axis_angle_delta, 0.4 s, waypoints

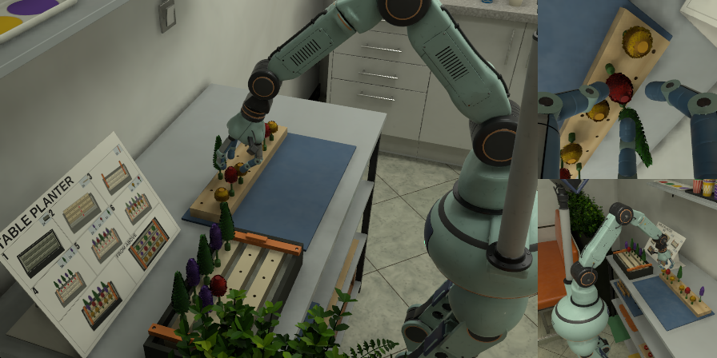R 586 98 149, 34 6 -94, 94 0 34, 42, tips 0 -29 146, 25 14 147, -25 15 147. Base. Camera 80 1215 981, 28 -76 -59, -94 -34 0

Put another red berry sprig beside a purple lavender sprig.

position: 0.3 -0.8 -0.5; rotation: -0.18 -0.72 -0.67 0.8; gripper: 4.2; thumb: 0.0 0.0 0.0; index: 0.0 0.0 0.0; middle: 0.0 0.0 0.0
base: 0.0 0.0 0.0
